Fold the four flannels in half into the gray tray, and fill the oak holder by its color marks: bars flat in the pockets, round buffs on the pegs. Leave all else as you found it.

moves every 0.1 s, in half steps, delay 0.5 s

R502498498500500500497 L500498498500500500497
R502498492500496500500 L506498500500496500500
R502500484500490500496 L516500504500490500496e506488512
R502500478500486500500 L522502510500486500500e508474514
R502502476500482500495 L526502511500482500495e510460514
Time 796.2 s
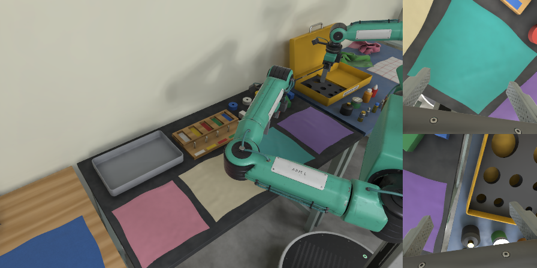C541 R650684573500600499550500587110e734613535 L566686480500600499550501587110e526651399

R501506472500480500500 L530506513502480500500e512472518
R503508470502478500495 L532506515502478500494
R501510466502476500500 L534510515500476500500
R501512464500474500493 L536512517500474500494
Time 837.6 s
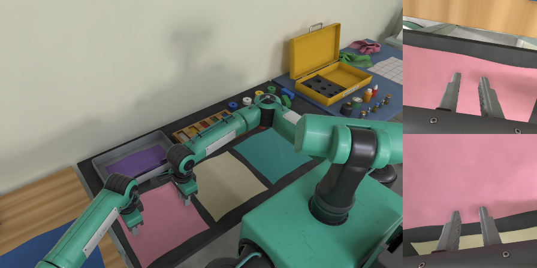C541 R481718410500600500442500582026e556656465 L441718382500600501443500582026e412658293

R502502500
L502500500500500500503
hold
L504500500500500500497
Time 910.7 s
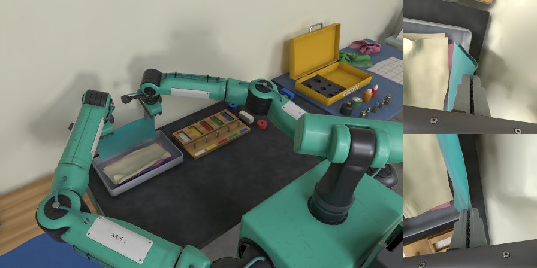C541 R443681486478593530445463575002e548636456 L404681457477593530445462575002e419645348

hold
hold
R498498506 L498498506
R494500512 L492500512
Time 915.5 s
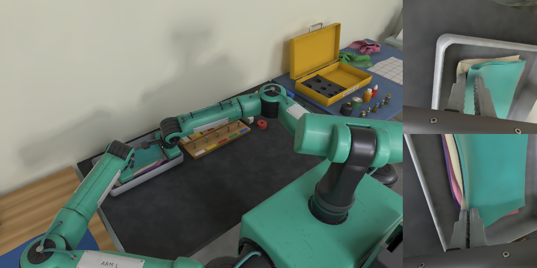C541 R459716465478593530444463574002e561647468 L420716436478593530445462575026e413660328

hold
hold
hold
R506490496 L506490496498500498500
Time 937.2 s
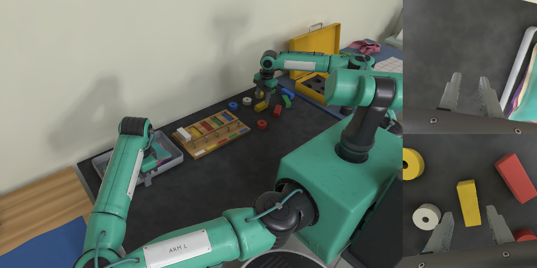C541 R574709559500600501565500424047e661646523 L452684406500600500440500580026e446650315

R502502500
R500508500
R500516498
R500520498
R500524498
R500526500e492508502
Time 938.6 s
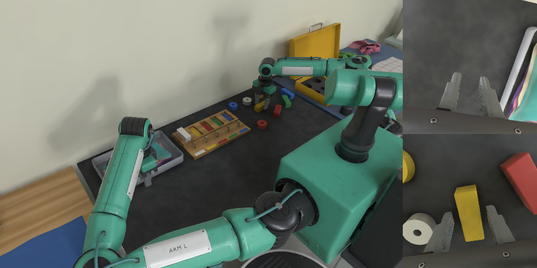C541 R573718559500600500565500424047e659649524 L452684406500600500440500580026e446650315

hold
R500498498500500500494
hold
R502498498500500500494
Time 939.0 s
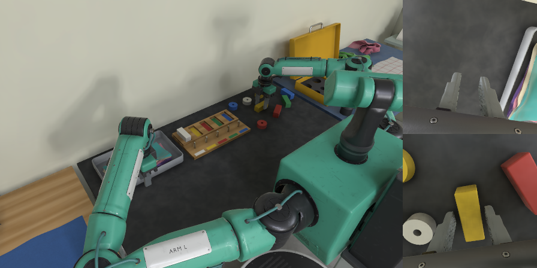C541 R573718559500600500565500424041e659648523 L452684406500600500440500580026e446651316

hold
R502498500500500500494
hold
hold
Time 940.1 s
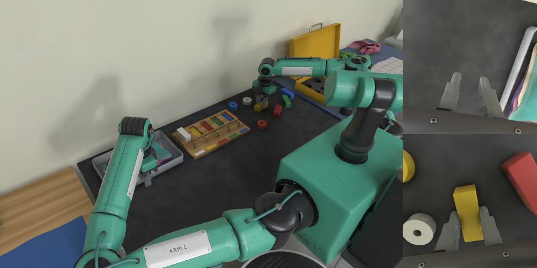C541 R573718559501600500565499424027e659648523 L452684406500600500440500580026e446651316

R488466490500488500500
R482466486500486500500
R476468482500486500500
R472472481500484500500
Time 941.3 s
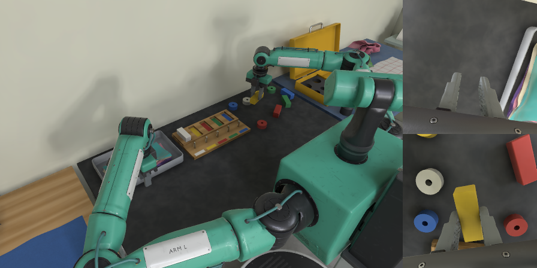C541 R562702552500600500583500444027e651642524 L452684406500600500440500580026e446651316

R455496469500478502500e456492499
R455494469500478500500
R453494469500478500500
R451496467500478500500
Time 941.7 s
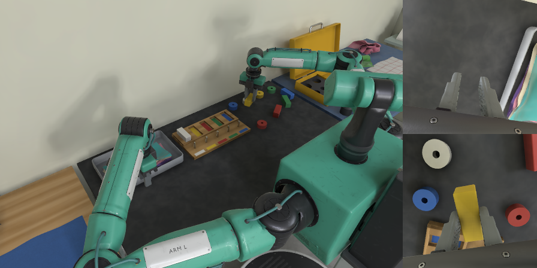C541 R554701546500600500590500456027e644641524 L452684406500600500440500580026e446651316

R453498469500478500500
R453498469500478502500
R455498469500478502500
R455496469502476500500e450496491
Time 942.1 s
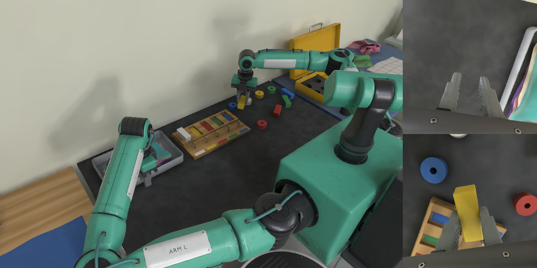C541 R543700540500600499596500472027e634640524 L451684406500600500440500580026e446651316

R455498469502476500500e450494489
R455498469500478502500
R455500471500478502500
R455498471500478500500
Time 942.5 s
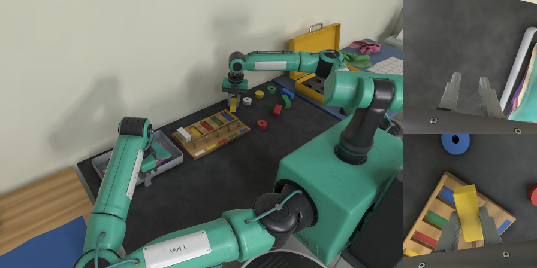C541 R532700533500600499599500489027e624641523 L451684406500600500440500580026e446651316

R457500471500478500500
R459502471500480500500
R461502473500480500500
R461500473500480502500e456500483
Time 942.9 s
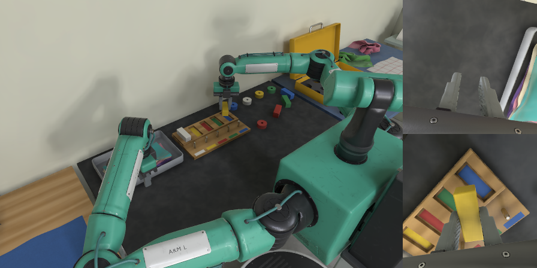C541 R522700527500600500600500506027e614641521 L451684406500600500440500580026e446651316

R466500477500480502500
R468500477500482500500
R468502479500482500500
R470502479500482500500
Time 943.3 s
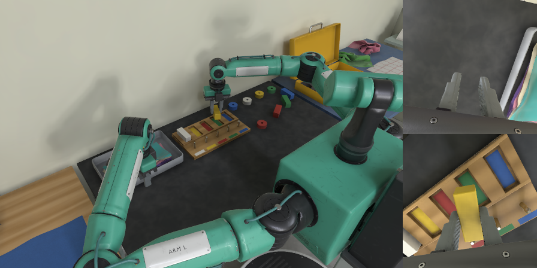C541 R512701520500600500597500523027e604642518 L451684406500600500440500580026e446651316

R474504481500484502500
R476508482500484502500
R480512484500486500500
R480514484502488500500
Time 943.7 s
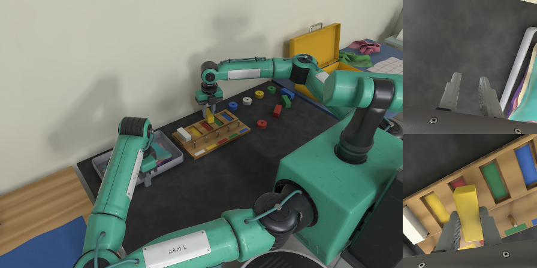C541 R503702515500600499593500537027e596642514 L451684406500600500440500580026e446651316

R482516486502488500500
R484518486500488500500
R486518488500488502500
R488514490500490502500
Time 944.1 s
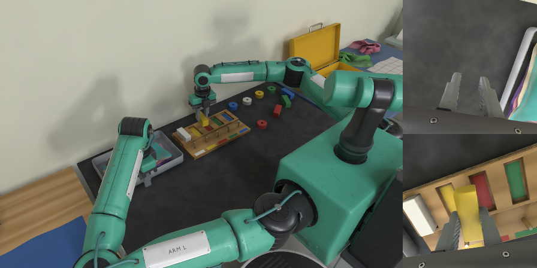C541 R497704511500600499588500548027e590645511 L451684406500600500440500580026e446651316

R494506494
R500500498500498500500
hold
hold
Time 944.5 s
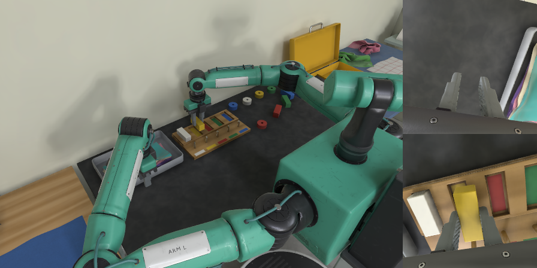C541 R492708508500600500583500556027e586647509 L451684406500600500440500580026e446651316

R502500500
R502502500
R502502500e496500496
R504502500e492498496
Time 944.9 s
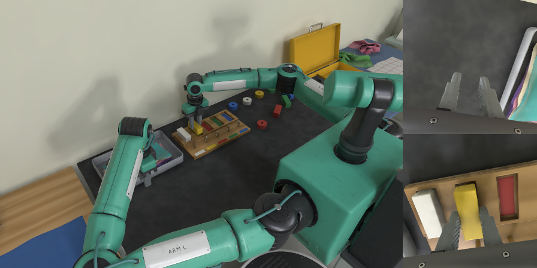C541 R491710507500600500581500559027e584648508 L451684406500600500440500580026e446651316

R504504498
R504506498
R504506500
R502506500
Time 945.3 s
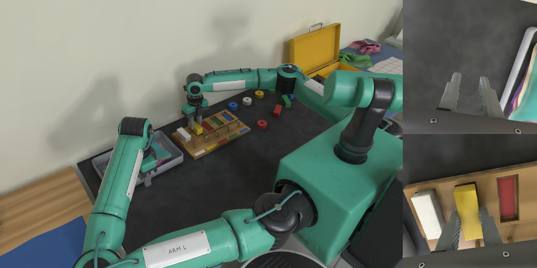C541 R490711508500600500581500559027e584648508 L451684406500600500440500580026e446651316

R502506500
R502506498
hold
hold
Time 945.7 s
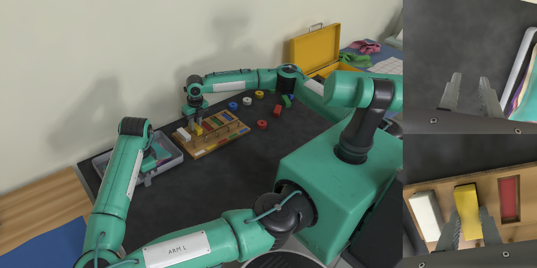C541 R491712507500600500581500559027e584649508 L451684406500600500440500580026e446651316

hold
R504500500500500500517
hold
hold
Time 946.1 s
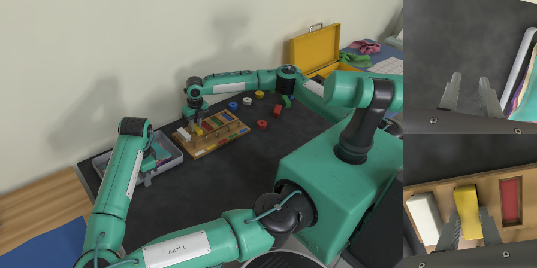C541 R490714507500600500581500559027e584649508 L451684406500600500440500580026e446651316

hold
hold
hold
R502478500
R504462500
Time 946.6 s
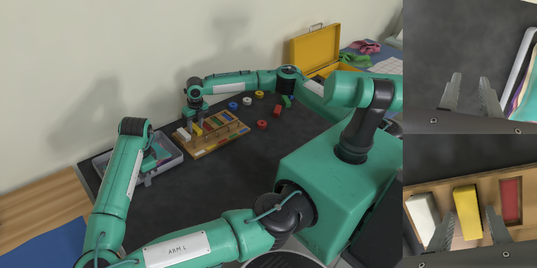C541 R491714507500600500581500559044e584650508 L451684406500600500440500580026e446651316

R506458500500504500500
R512464502500508500500
R528472509500512500500
R546480517500512500500e536482521
R556484523500512500500
R560486525500514500500
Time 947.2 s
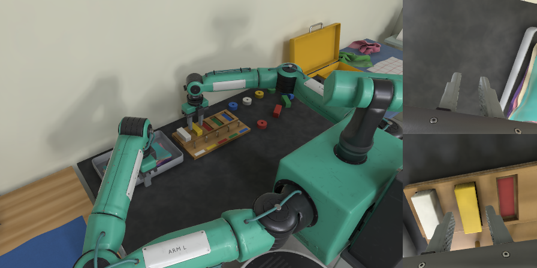C541 R491708508500600500581500558044e585647508 L451684406500600500440500580026e446651316

R564492525498516500500
R564492525498516500500
R569492527500518500500
R571494527500518500500e560490521
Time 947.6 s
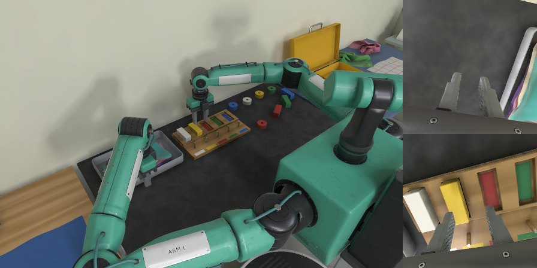C541 R499703511500600500586500551044e593643513 L451684406500600500440500580026e446651316

R573494529500520500500
R575494529500520500500
R577496529500520500500
R577496531500520500500
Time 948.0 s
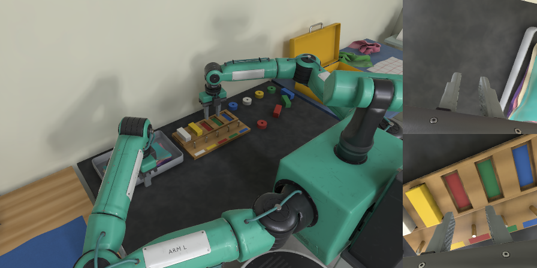C541 R513702517500600500592500540044e607642519 L451684406500600500440500580026e446651316

R579496532498522500500
R579498530498522500500e568498507
R579500530500520498500e568494503
R577498531500520498503
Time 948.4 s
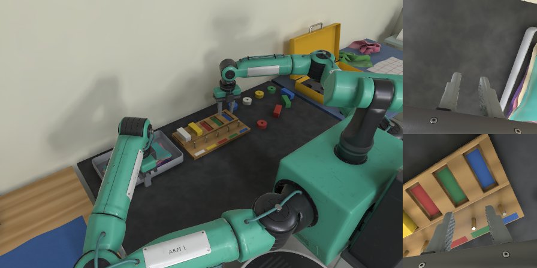C541 R529701523500600500597500525044e623641523 L451684406500600500440500580026e446651316

R577500531500522500500
R577502531500522500500
R575502529500520500500
R573502527500520500500
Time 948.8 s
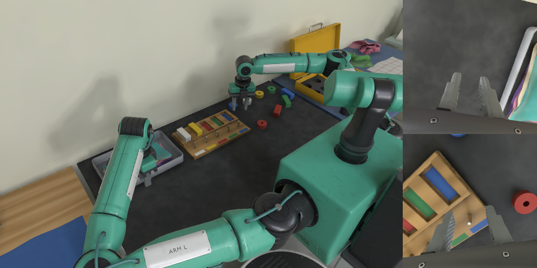C541 R546701530500600500600500509044e639641524 L451684406500600500440500580026e446651316

R568502525500520500500e552502491
R564504525500518498500e552500489
R560504525500518500500e546504489
R556504523500516500500
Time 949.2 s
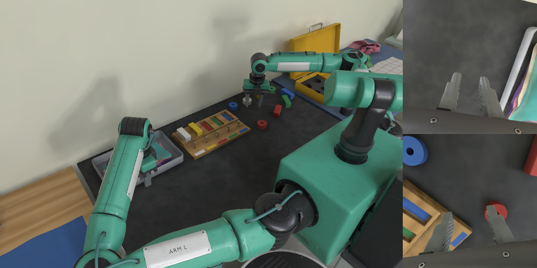C541 R562701537499600500600501493047e655642524 L452684406500600500440500580026e446651316

R552504519500516500500
R546508517500514500500
R540514515500514500500
R538520515500512500500
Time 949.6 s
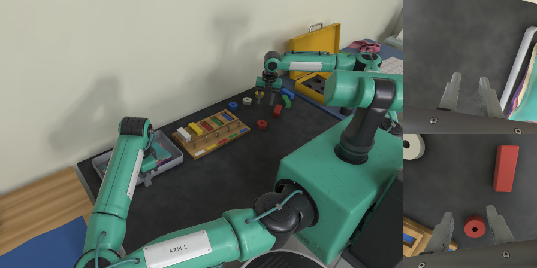C541 R576702542500600500598500479047e668643521 L452684406500600500440500580026e446651316

R534524513500510500500
R528522509500510500500
R516512504
R506502500
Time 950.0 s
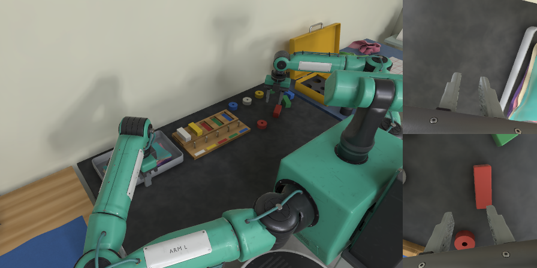C541 R587705547499600500594501467047e676645518 L452684406500600500440500580026e446651316

hold
hold
hold
hold
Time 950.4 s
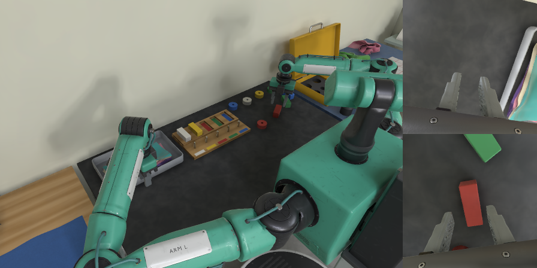C541 R592709549499600500592500462047e680648517 L452684406500600500440500580026e446651316

R500498498
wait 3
R500502498
R500508498
R500516498
R502520498
R502524496500502498500
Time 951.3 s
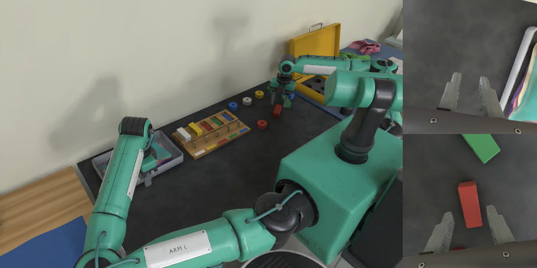C541 R592709549499600500592500462047e680648517 L452684406500600500440500580026e446651316

R500526496e490500504
R500524498502500500500
R502518498
R502510498
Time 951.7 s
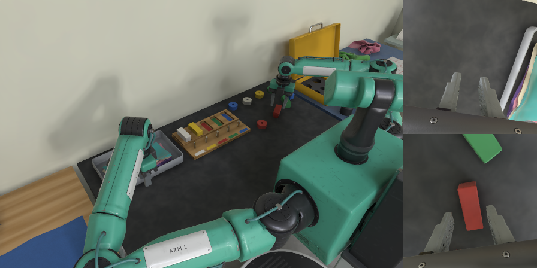C541 R592713548500600500592500462047e680649517 L452684406500600500440500580026e446651316

R502502498
hold
R502498498500500500494
hold
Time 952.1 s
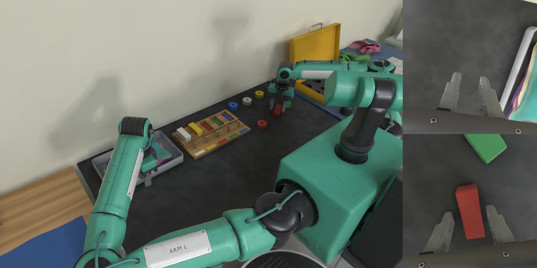C541 R592718548500600500592500461047e679649517 L452684406500600500440500580026e446651316

hold
R500498498500500500494
hold
R502500498500500500494
R502500500
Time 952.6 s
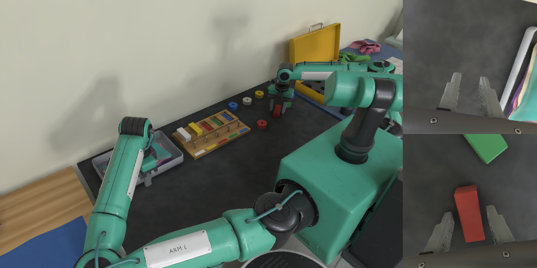C541 R592718548500600500592500461041e679649517 L452684406500600500440500580026e446651316

R502498500500500500494
hold
hold
hold
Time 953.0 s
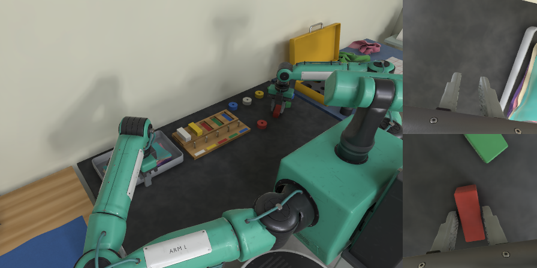C541 R592718548500600500592500461030e679649517 L452684406500600500440500580026e446651316

R500498498500500500494
hold
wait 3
R502484498
R502468498
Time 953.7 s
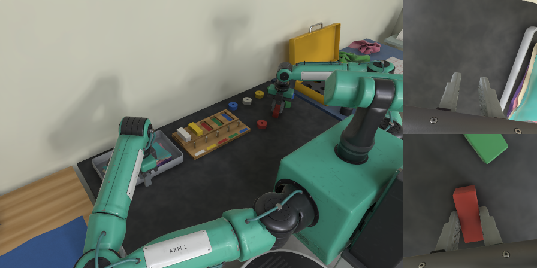C541 R592719548501600500592499461027e679650518 L452684406500600500440500580026e446651316

R500460498500496500500
R494460496500492500500
R486456492500488500500
R478454490500488500500
R466456487500486500500
R458464483500486500500e464478511
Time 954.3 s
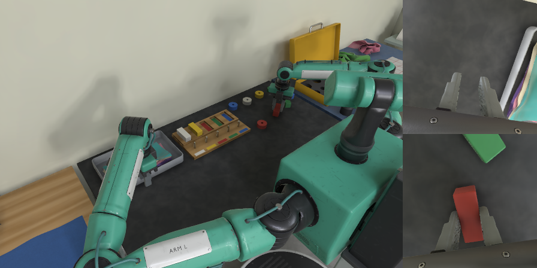C541 R592713548500600500593500462027e679648517 L452684406500600500440500580026e446651316

R456476481500486500500
R452484481500484500500
R448490479500482502500
R444492477500482502500
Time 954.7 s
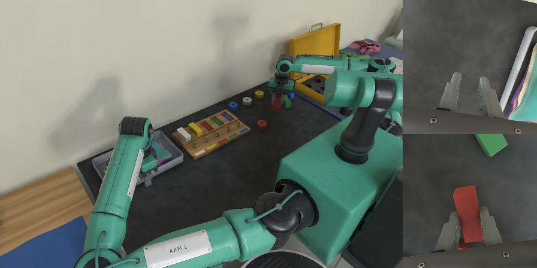C541 R588705547500600500595500470027e676645519 L452684406500600500440500580026e446651316

R440494475500482500500
R434494475500480500500
R431494473500480502500e432490509
R429494473500478502500
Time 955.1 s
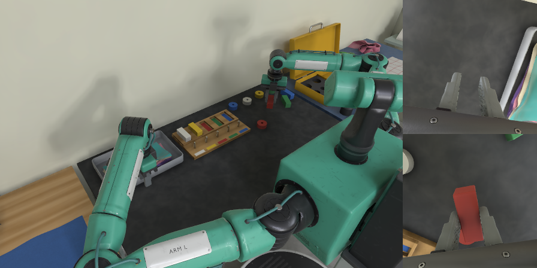C541 R577701543501600500598499481027e666643521 L452684406500600500440500580026e446651316

R429494473502478500500
R431496473502480500500
R433498473500480502500
R433498473500478502500
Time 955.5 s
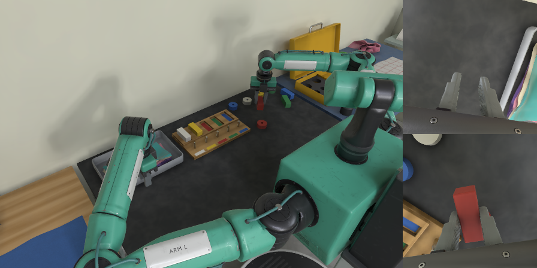C541 R563700538500600500600500496027e653641524 L451684406500600500440500580026e446651316

R434500475500478500500e428500495
R434500475500480500500e428496491
R436500475500480502500e430498489
R438500475500480502500
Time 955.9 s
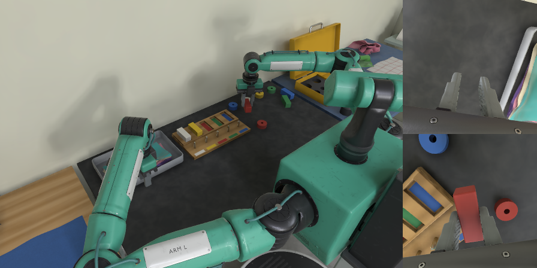C541 R545699531500600500599500514027e638641524 L451684406500600500440500580026e446651316

R442502477500482500500
R448504479500482500500
R450504481500482502500
R456504483502484502500
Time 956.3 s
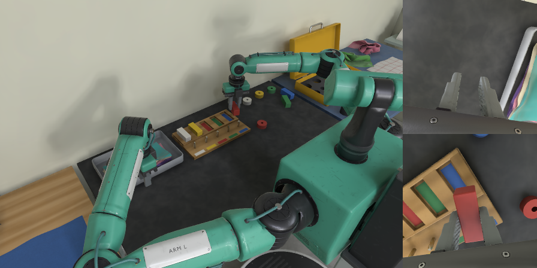C541 R531700527500600500596500528027e623640523 L451684406500600500440500580026e446651316

R460508483502484500500
R464512485500484500500
R468518487500486502500
R472524489500488502500e464510487
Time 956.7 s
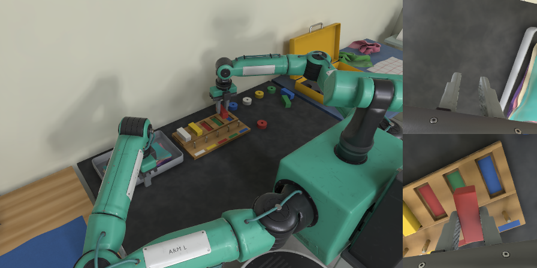C541 R516701521500600499590500543027e610642520 L451684406500600500440500580026e446651316

R476524490500490500500
R480520490500492500500
R490512494500494502500
hold
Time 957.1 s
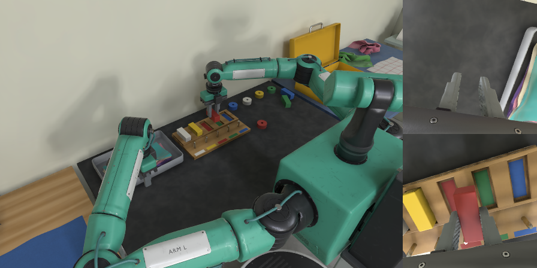C541 R509704519500600500585500552027e602645517 L451684406500600500440500580026e446651316

hold
R504498500
hold
L502498500
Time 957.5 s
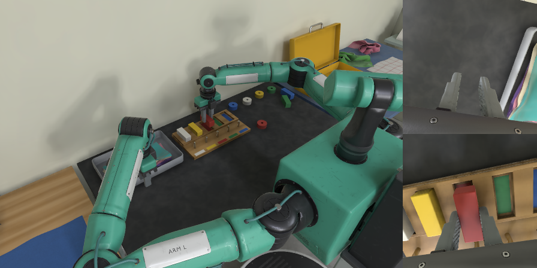C541 R503709517500600500581500559027e597646515 L451684406500600500440500580026e446651316

hold
R504498500
hold
hold
hold
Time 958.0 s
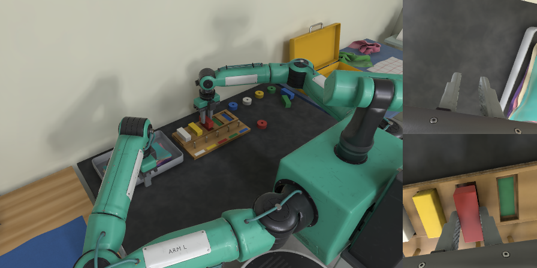C541 R503709517499600500581501559027e597647515 L451684406500600500440500580026e446651316

R502500500
R502502500500502500500
R504504500
R504506500
R504506500
R502508500
R502508500
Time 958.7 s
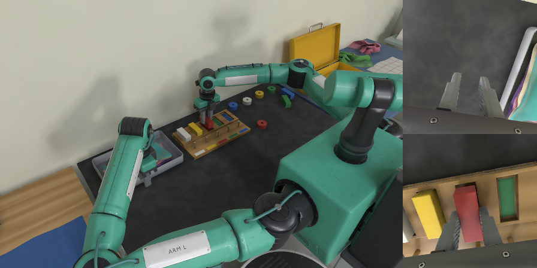C541 R503710517500600500581501559027e597647515 L451684406500600500440500580026e446651316

R502508500
R504508500
R504508500
hold
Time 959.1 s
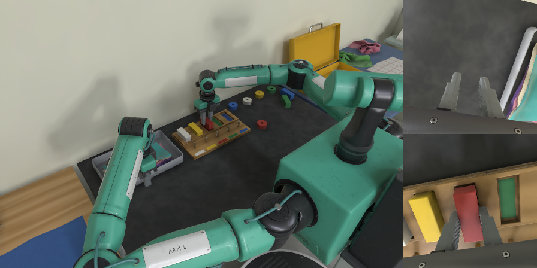C541 R503712517500600499581501558027e597648515 L451684406500600500440500580026e446651316

R502500498
hold
hold
R502498500500500500516
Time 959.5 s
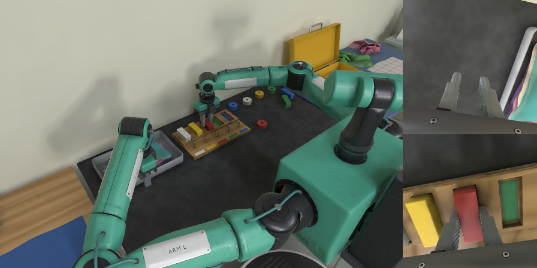C541 R503715517500600500581501558027e597649515 L451684406500600500440500580026e446651316

hold
hold
hold
hold
